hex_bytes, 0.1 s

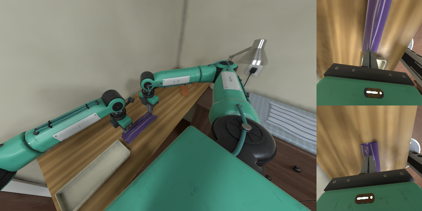R -54 489 452, -1 100 1, 77 2 -63, 2. L -176 489 305, 0 100 0, 78 0 -63, 2. Base. Head -43 45. Camera 1394, 0 71 71, 100 0 0

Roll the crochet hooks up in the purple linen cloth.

7FC89C87A800800800FF57F989B882800800800F3A800800800800800
